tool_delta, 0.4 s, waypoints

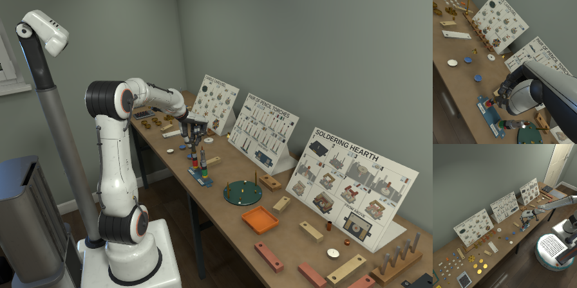R -156 661 1249, -1 100 1, 53 -1 85, 9, tips 22 48 176, 33 77 177, 9 80 178, -15 61 79, -31 59 72. Base. Camera 827, -3 48 88, 100 7 0

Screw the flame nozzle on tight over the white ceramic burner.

R501501499500499558491t501513496i499494498m500493497r500501500l501500500 B500500500
